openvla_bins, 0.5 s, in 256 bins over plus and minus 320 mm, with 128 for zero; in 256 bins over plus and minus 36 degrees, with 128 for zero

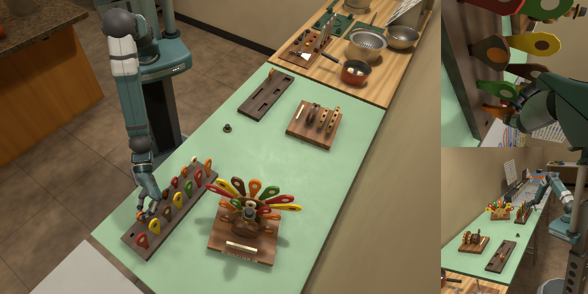R -263 222 880, -46 88 11, 81 47 -34, 2, tips 15 39 124, 20 57 126, 4 56 126. Base. Camera 920, 1 -60 -80

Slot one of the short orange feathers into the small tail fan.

128 120 117 128 128 128 0 128 128 128 128 128 128 128 128 128 128 128 128
